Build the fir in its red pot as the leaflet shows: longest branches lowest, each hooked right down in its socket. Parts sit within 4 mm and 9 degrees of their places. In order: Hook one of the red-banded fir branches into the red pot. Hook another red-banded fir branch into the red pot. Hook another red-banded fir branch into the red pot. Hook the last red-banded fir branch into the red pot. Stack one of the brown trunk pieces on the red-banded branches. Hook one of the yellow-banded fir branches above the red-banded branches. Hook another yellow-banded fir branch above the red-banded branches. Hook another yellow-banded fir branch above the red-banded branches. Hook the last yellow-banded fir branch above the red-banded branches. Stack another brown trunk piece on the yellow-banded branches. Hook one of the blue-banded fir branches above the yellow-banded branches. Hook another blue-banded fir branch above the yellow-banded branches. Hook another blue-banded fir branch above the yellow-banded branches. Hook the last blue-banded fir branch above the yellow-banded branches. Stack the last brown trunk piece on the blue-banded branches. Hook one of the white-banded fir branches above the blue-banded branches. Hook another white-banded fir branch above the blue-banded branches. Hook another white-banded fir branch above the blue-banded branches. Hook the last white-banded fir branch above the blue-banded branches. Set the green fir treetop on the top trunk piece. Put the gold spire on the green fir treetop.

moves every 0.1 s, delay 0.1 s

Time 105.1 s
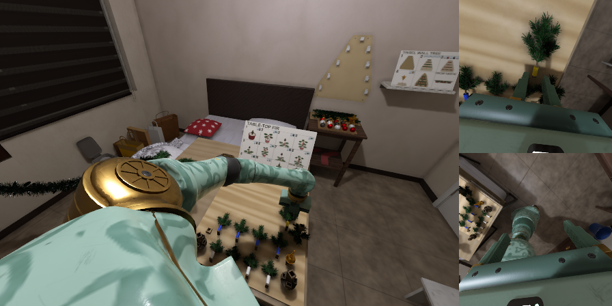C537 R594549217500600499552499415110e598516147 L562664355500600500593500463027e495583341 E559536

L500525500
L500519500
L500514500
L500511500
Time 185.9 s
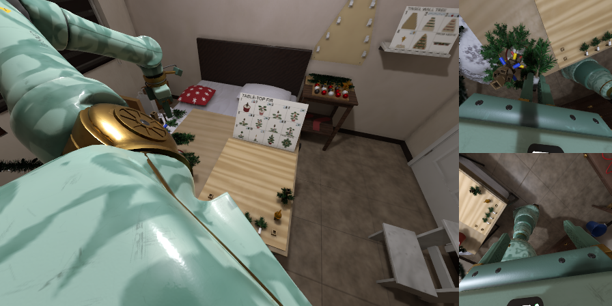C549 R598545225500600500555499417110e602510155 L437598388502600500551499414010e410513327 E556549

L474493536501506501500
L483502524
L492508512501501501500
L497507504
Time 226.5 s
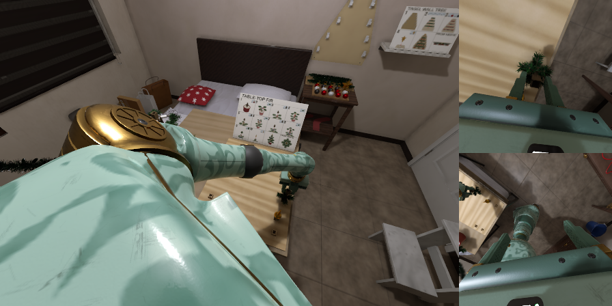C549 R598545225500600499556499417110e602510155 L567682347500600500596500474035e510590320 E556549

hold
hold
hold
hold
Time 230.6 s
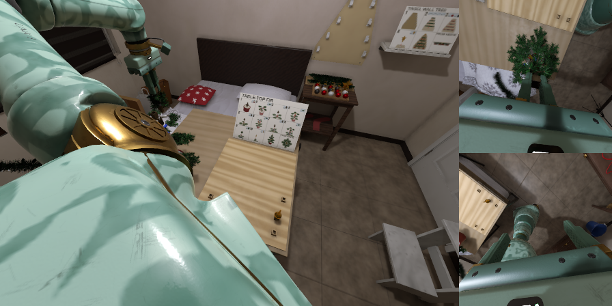C549 R598545225500600499555499417110e602510155 L430579393500600500468500405016e410510325 E556549

L487501504
L481502506
L478503507500500501500
L481504505
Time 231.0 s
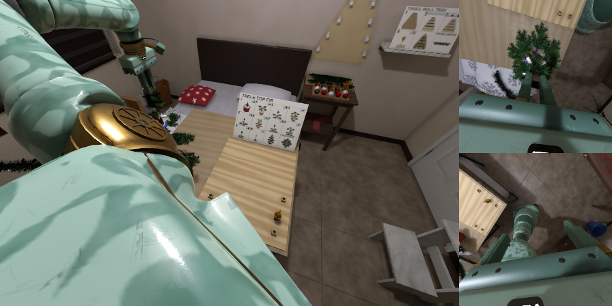C549 R598545225500600499556499417110e602510155 L424580395500600500468500405016e410511326 E556549

L486504504
L492503502
hold
hold
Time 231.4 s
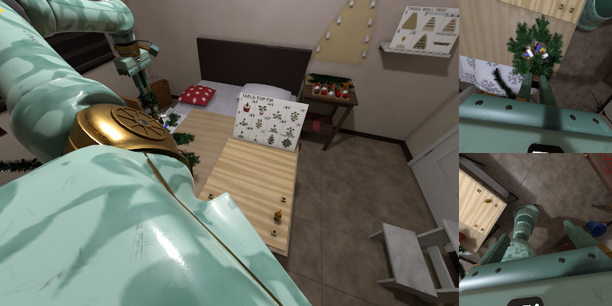C549 R598545225500600499556499417110e602510155 L419582397499600500468500405016e410513326 E556549

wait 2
L500502500
L500504500
L500505500
L500505499
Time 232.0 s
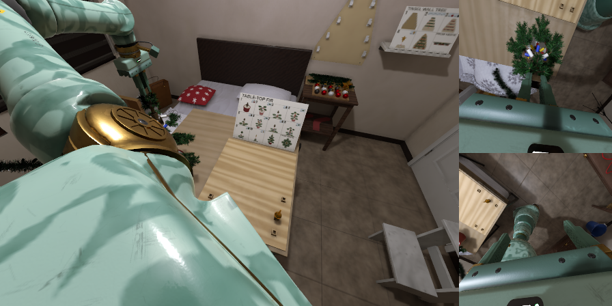C549 R598545225500600499556499417110e602510155 L419583397499600500468500405016e409513327 E556549

L500505499
L500505500
L500505500
L500505500
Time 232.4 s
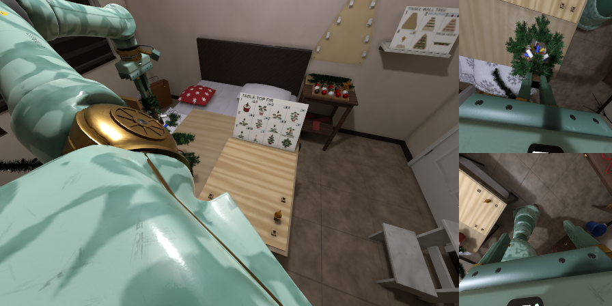C549 R598545225500600499556499417110e602510155 L419585397499600500468500405016e409514327 E556549

L500505500
L500505500
L500505499
L500505499
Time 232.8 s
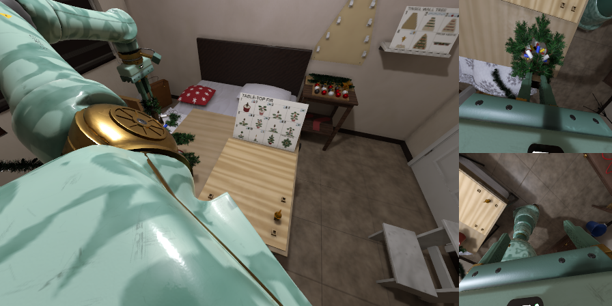C549 R598545225500600499556499417110e602510155 L419587397499600500468500405016e409515327 E556549

L500505500
L500505500
L500500500
hold
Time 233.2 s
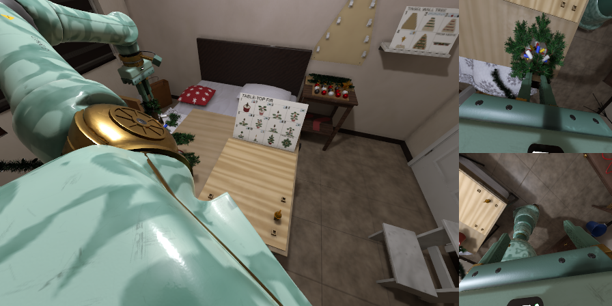C549 R598545225500600500556499417110e602510155 L418589397499600500468500405016e409516328 E556549

hold
hold
hold
hold
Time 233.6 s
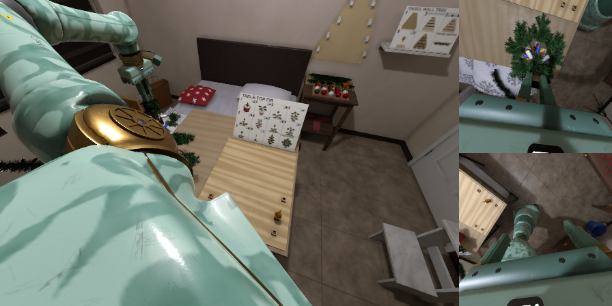C549 R598545225500600499555499417110e602510155 L419589397499600500468499405016e409515328 E556549

L500500500500500500514
hold
hold
hold
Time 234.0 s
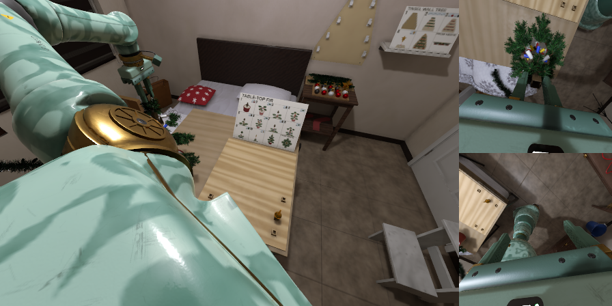C549 R598545225500600499556499417110e602510155 L419589397499600500468499405030e409515328 E556549

hold
L500499500
L500498500
L500494500
L500488499
L504484497
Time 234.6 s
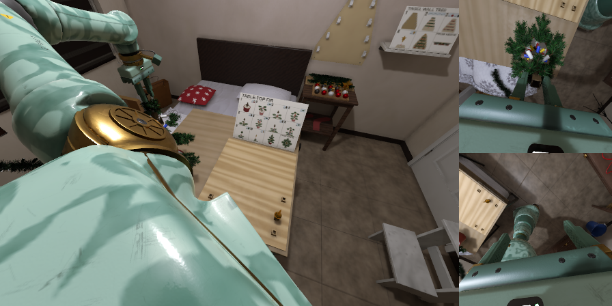C549 R598545225500600499556499417110e602510155 L419588397499600500468499405030e409515327 E556549

L510483494
L522493487
L536508479
L546520474
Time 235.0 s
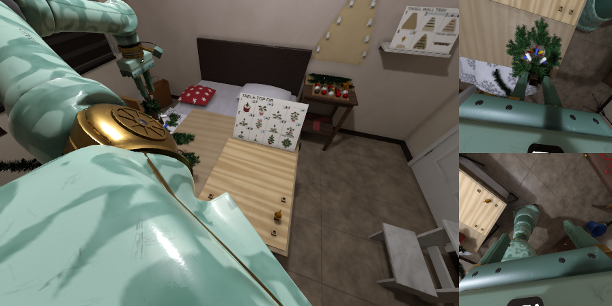C549 R598545225500600499556499417110e602510155 L423582394499600500468500405030e409511325 E556549

L550527472499500500524
L550530472
L550532472
L550534472
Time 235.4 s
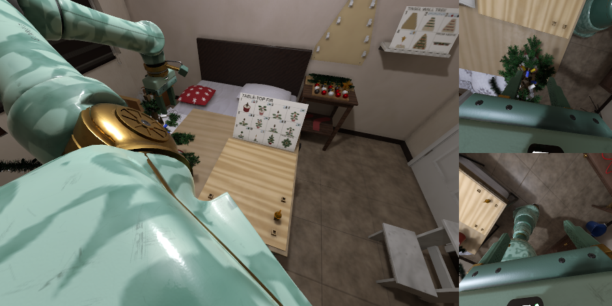C549 R598545225500600499555499417110e602510155 L444593383498600500468499405054e411510326 E556549

L549534472500501499500
L549535472
L548535473
L548535473
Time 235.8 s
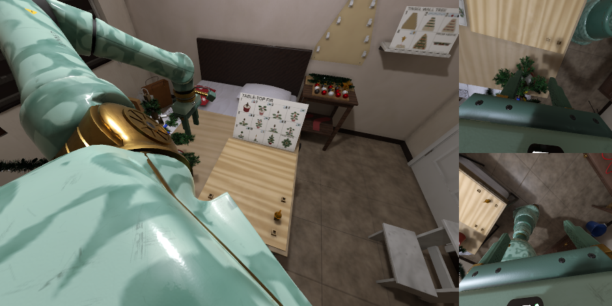C549 R598545225500600499555499417110e602510155 L465608371498600500467500406054e416516335 E556549

L548535473
L547536473
L547536474
L547536474499500499500
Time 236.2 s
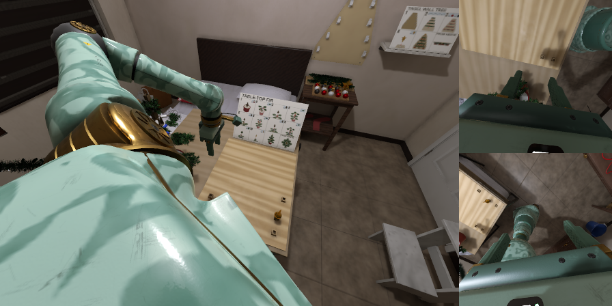C549 R598545225500600499556499417110e602510155 L486624360499600500467500406054e425533346 E556549

L547537474e534558510
L546538474
L547537474
L546538474
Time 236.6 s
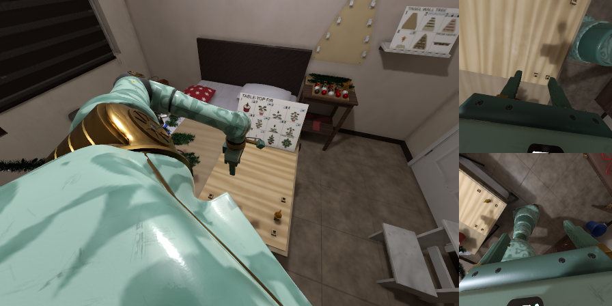C549 R598545225500600499556499417110e602510155 L506640349499600499467499406054e439559351 E556549

L546538474501501500500
L545538475
L546539475
L545540475
